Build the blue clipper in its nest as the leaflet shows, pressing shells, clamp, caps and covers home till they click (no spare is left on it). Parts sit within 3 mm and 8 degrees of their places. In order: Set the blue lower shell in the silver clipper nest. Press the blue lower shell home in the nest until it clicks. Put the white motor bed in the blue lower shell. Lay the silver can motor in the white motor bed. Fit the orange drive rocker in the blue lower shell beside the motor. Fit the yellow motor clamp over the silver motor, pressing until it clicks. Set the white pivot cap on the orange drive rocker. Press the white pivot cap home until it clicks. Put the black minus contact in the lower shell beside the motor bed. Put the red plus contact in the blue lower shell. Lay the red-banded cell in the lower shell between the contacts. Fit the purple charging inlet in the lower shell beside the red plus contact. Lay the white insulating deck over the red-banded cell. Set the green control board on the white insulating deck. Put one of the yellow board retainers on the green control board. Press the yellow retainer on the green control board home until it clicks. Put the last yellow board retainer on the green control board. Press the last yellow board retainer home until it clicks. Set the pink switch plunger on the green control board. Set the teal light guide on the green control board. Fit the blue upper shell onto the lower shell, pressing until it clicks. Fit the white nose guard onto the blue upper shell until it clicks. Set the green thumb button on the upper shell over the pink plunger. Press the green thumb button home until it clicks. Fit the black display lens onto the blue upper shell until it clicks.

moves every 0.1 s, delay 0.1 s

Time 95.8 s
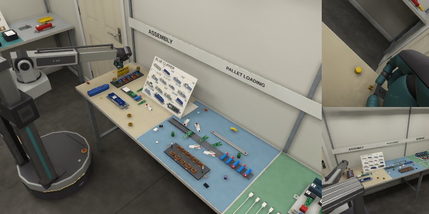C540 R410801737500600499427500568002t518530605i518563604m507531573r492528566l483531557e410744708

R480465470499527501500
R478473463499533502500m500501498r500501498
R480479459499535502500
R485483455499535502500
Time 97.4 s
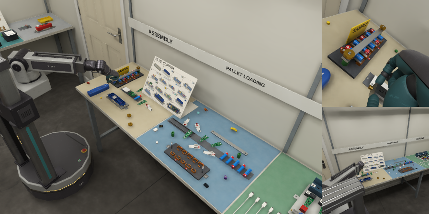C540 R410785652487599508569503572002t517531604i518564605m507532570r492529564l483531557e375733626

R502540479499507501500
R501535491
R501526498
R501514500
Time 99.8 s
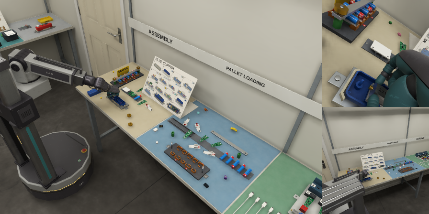C540 R411806643491599512577499564002t517531604i518565605m507532570r492529564l483531557e373750621

hold
hold
Rt501504498i501496499r500500499
Rt499500500i499500500r500500499
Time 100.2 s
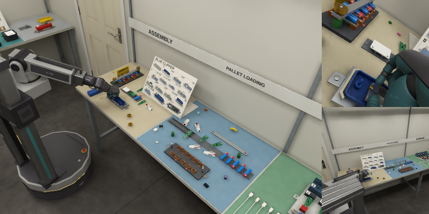C540 R411806643491599512577499564002t517531604i518565605m507532570r493529564l483531557e373750621

Rt500499500i500501500r499500500
Rr499500500
Rt500498500i500501500r500500499
Rt500498500i500502500r500500499
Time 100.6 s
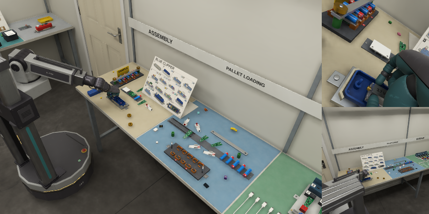C540 R411806643491599512577499564004t517530604i518566605m507532570r492529564l483530557e373750620

Rt500495500i499505500m500500501r500500501l500500501
Rt500494501i499506500m500501508r500501507l500500502
Rt500495500m500501511r499501506l500501508
Rm500502511r499502509
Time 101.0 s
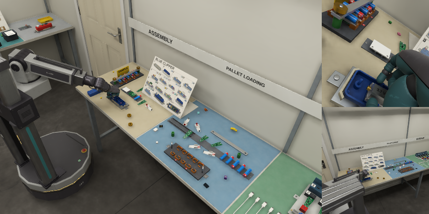C540 R411806643491599512577499564012t517525605i517571605m507533574r492529568l482530558e373750620

Rm500503509r499502507l500501507
Rm500503506r500501503l500500502
Rm500501503r500501503l500501502
Rm500501502l500501505
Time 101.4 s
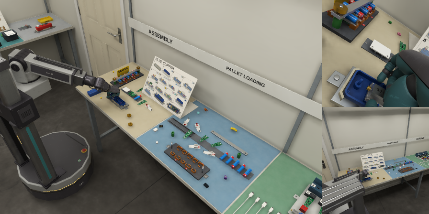C540 R411806643491599512577499564016t517523604i517572605m507536585r492531575l482531566e373750620

Rr500500502
hold
hold
R500492500
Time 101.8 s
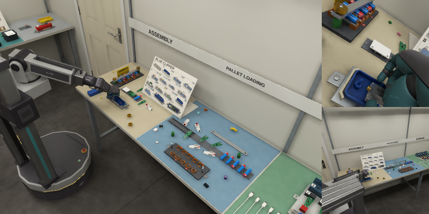C540 R411806643491599512577499564016t517523604i517572605m507536586r492531578l482532570e373750620

R500483501
R500476506
R501472513500499500500
R501470526500498500500
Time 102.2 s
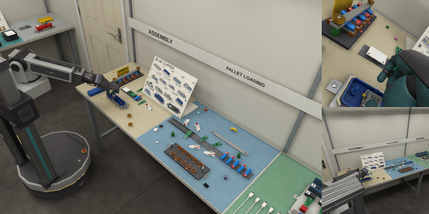C540 R411797646491599512576499564016t517523604i517572605m507536586r492531578l482532570e373742622

R501471540500498500500
R502475552500497500500
R502479557500497500500
R501484561501498500500
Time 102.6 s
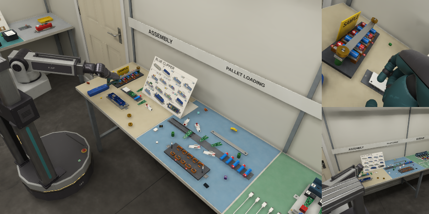C540 R411786665491599510574500567016t517523604i517572605m507536586r492531578l482532570e373733638

R500489562501499500500
R499497562501500500500
R498504561501502500500
R498508556501503500500
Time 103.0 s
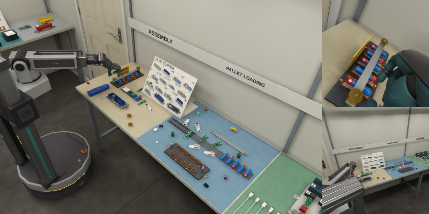C540 R410784691490599511574500567016t517523604i517572605m507536586r492531578l482532570e373732659

R498509549501503499500
R499509535501503499500
R499508522
R500505511500501500500
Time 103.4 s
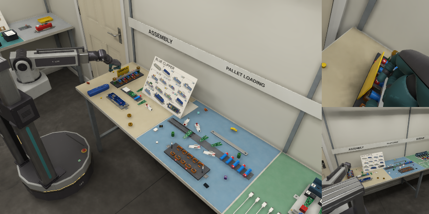C540 R409787706492599512577499564016t517523604i517572605m507536586r492531578l482532570e371735671

hold
hold
hold
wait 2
R501501500
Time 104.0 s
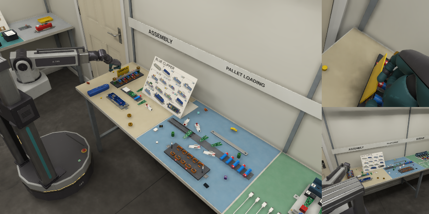C540 R409788707492599512577499564016t517523604i517572605m507536586r492531578l482532570e371735672

hold
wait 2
B500499500
B499497500
B498493500
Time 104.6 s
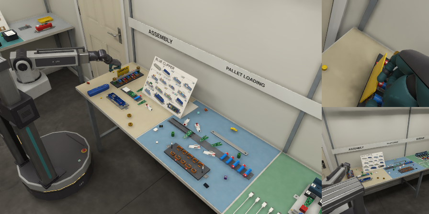C540 R409788707492599512577499564016t517523604i517572605m507536586r492531578l482532570e371735672

B497488500
B497483500
B496479500
B495476500
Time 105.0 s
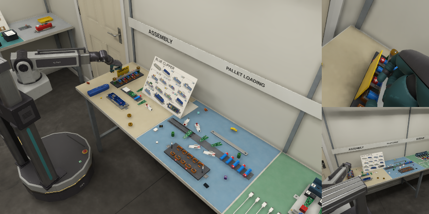C540 R412788703492599512577499564016t517523604i517572605m507536586r492531578l482532570e376735667

B493472500
B493468500
B492465500
B491462500
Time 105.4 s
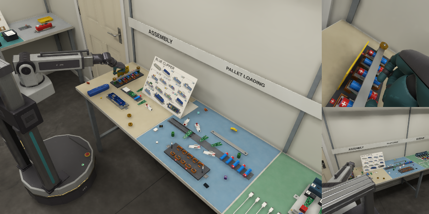C540 R421788693492599512577499564016t517523604i517572605m507536586r492531578l482532570e385735657

B490458500
B490454500
B490451501
B489448501
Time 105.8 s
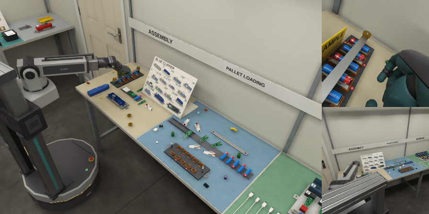C540 R433788679492599512577499564016t517523604i517572605m507536586r492531578l482532570e398735642

B488446500
B487444500
R500500500 B487441500
B487439500
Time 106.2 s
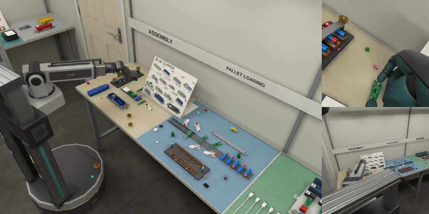C540 R449788661492599512577499564016t517523604i517572605m507536586r492531578l482532570e413735624

B486437500
B485436500
B485435500
B486434500
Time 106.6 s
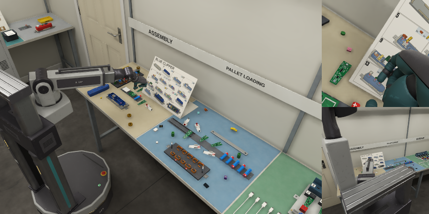C540 R464788643492599512577499564016t517523604i517572605m507536586r492531578l482532570e427735608

B485433501
B485432501
B485432500
B485433500
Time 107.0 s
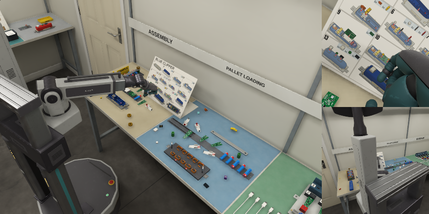C540 R486788619492599512577499564016t517523604i517572605m507536586r492531578l482532570e451735581

B485433500
B485433500
B485433500
B486435501
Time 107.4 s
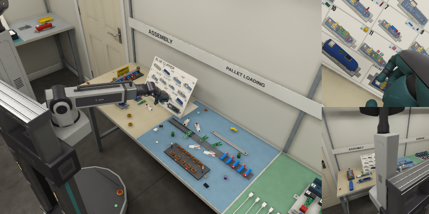C540 R505788597492599512577499564016t517523604i517572605m507536586r492531578l482532570e470735559

B486436501
B486438500
B486440500
B487442500
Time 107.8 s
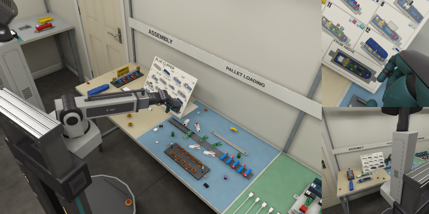C540 R523788576492599512576499564016t517523604i517572605m507536586r492531578l482532570e488735539

B488444500
B488446500
B488449500
B489451500
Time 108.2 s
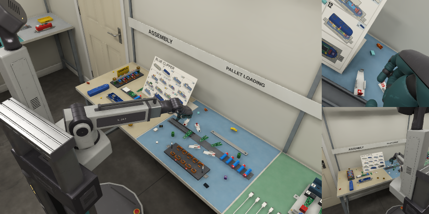C540 R539788558492599512576499564016t517523604i517572605m507536586r492531578l482532570e504735521

B490455500
B491458500
B492462500
B492465501
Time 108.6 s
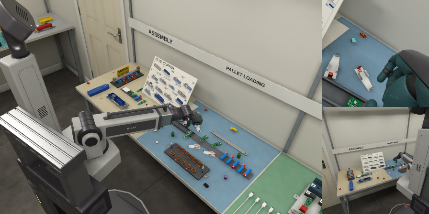C540 R552788543492599512576499564016t517523604i517572605m507536586r492531578l482532570e516735507

B493469501
B494472500
B495476500
B495480500
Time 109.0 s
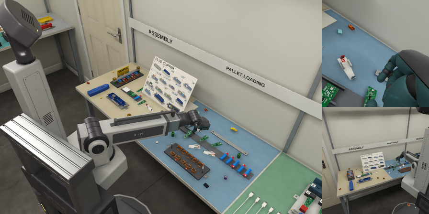C540 R560788535492599512576499565016t517523604i517572605m507536586r492531578l482532570e522735500

B496484500
B498489500
B499493500
hold
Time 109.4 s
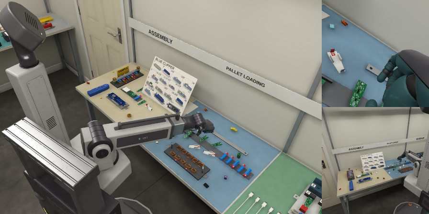C540 R565788529491599512576499565016t517523604i517572605m507536586r492531578l482532570e528735494

hold
hold
hold
hold
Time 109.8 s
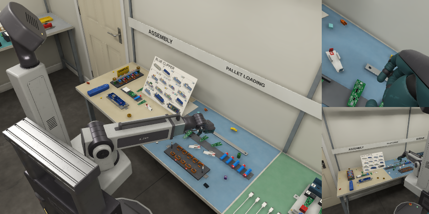C540 R565788529492599512576499565016t517523604i517572605m507536586r492531578l482532570e528735494

R503500508t500501500i500498500
R506500517501500501500t500505500i500495500
R511502531502500502500
R516505544503501503500i500495500
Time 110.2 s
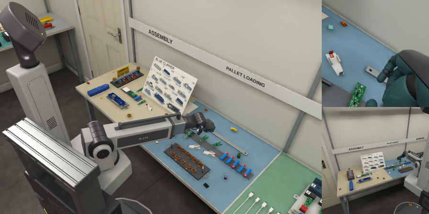C540 R566788532491599512576499565014t517524604i517571606m507536586r492531578l482532570e529735496

R519508555504502504500t500502500
R521509560505503504500t500502500
R521509563506506503500t500499500i500498499
R520508563506508504500t500502498i501495497m500499498r500499497l500500499
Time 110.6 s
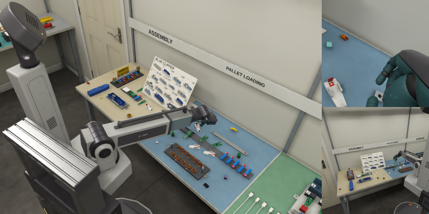C540 R574791557485597518579500562007t517529604i518566606m507536586r492531578l482532570e541740519

R518509563506507504500t500501500i500500499m500500501r499500500l500500501
R517511562506506503500
R515513558506505502500r500500501
R513514552505503502500i500501501
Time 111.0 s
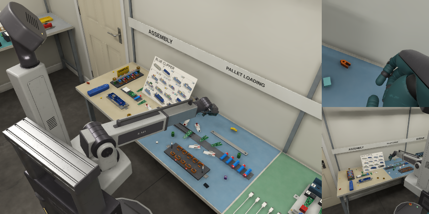C540 R580795584482595527584500554006t517530604i518565604m507536587r491531578l482532570e548745541

R510514538504502502500
R507512523r500500499
R503507511
hold
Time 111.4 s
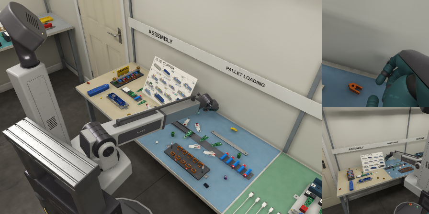C540 R583800598480593531585500552006t517530604i518566605m507536587r491531579l482532570e552750551

hold
hold
hold
hold
R499506505501498500500
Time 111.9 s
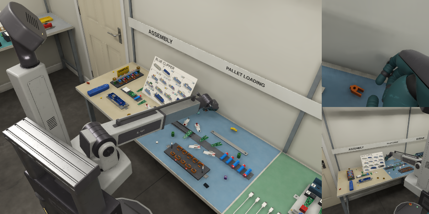C540 R583801599481593532585500552006t517530604i518566605m507536587r491531579l482532570e552750551

R498512512501497500500
R497517519500495500500
R497518521500494500500
R498517515500495500500
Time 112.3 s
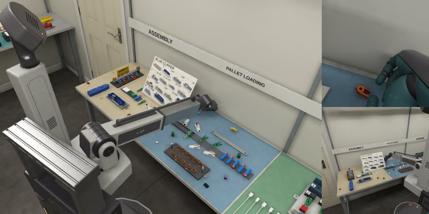C540 R582806604479593531582500557006t517530604i518566605m507536587r491531579l482532570e553756556

R499514507t500502500i500498500
R500508501t500502499i500498499m500500499r500500498l501500499
Rt500501500i500499500m499500500r500500499l500501500
Ri500499500
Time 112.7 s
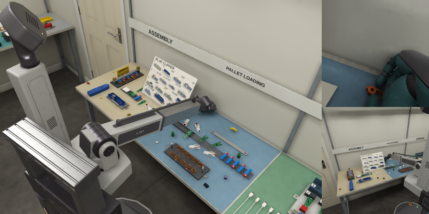C540 R581811607478593530581500559004t517531604i518564605m507536587r491531578l482532570e553759558

R500500500t500501500i500498500m500499498r500499498l500500499
Rt500501500i500499500m500501500r500499500l500500501
Ri500499499r500499500
Rt500501499i500498499m500500499r500500498l501500500
Rt500502500m500500501r500501500l501500501
Rt500504500i500496499
Rt500504501i500496500
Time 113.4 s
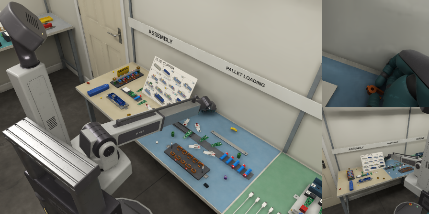C540 R581811607478593530581500559000t517534604i519561604m506536586r491531578l482532570e553759558

Ri500496499
Rt500503500i500496499
Rt500499499i500499499m500500499
Rm500499497r500499497l501500498
